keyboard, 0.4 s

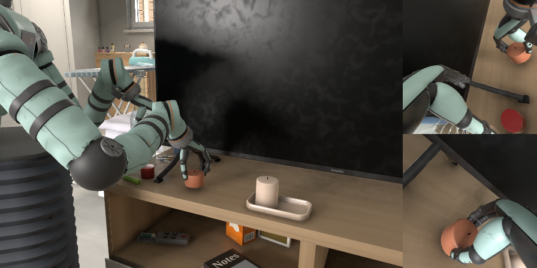R -20 342 874, 0 100 0, 76 0 65, 46, tips 13 11 104, 18 70 106, 3 69 105. L -150 247 974, 0 100 0, -95 0 -30, 81, tips 13 10 103, 18 -89 104, 3 -89 105. Camera 390, 0 25 97, 100 0 0

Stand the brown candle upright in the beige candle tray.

R> d57 r53 s32 x15
